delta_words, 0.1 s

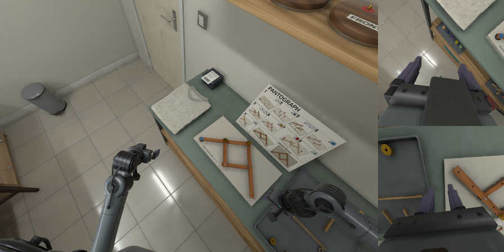R 383 758 -29, 0 100 0, -71 0 70, 34. L -207 702 201, 9 88 46, 98 2 -22, 94. Base. Camera 860, 0 90 43, 100 0 0

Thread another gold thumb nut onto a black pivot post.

R right 4 near 54 cw 1 L right 0 tipaway 0 B500500500
